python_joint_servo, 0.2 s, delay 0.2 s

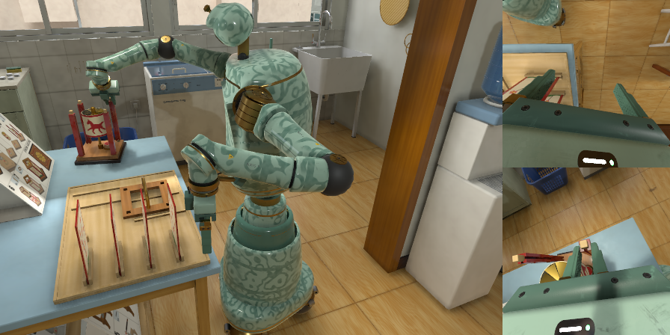R joints 119 25 -129 60 -128 109 83, 637 -384 233, 2 -60 -80, -100 -3 0, 19. L joints 119 122 -102 134 129 -123 55, 239 486 175, 1 -1 -100, 0 100 -1, 110. Torso joints 270. Base. Camera 228 1153 717, -13 -87 -48, -99 13 2
right.servo_j([2.082, 0.438, -2.255, 1.054, -2.232, 1.906, 1.446])
right.gripper.move(0.019)
left.servo_j([2.082, 2.128, -1.783, 2.336, 2.248, -2.149, 0.966])
left.gripper.move(0.110)
torso.move(0.270)
base.move(0.000, 0.000, 0.000)

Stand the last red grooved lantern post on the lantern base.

right.servo_j([2.061, 0.443, -2.247, 1.051, -2.233, 1.889, 1.461])
right.gripper.move(0.000)
left.servo_j([2.082, 2.127, -1.782, 2.336, 2.249, -2.149, 0.967])
